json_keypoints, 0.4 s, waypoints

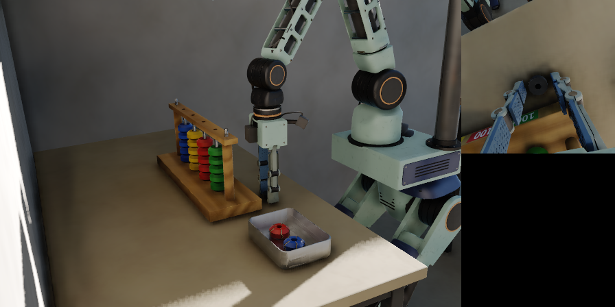R 399 48 24, 0 0 -100, 15 99 0, 44. Base. Camera 892 929 484, -39 -86 -34, -90 43 -5
{"arm": {"points": [398.7, 48.2, 144.5, 394.3, 16.4, 24.5, 404.2, 79.9, 24.5]}, "base": [0.0, 0.0, 0.000]}

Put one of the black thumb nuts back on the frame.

{"arm": {"points": [398.3, 47.4, 145.3, 396.2, 27.8, 25.2, 402.5, 68.4, 25.5]}}
